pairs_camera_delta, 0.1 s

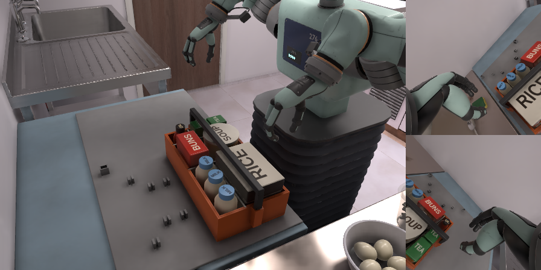R -6 -210 880, 1 81 59, -90 25 -34, 34, tips 12 16 105, 17 63 105, 3 62 105. L 154 -8 600, 1 81 59, 91 -25 34, 34, tips 12 -16 104, 18 -62 105, 4 -62 105. Base. Camera 649, 0 -81 -59

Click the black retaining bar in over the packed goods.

done
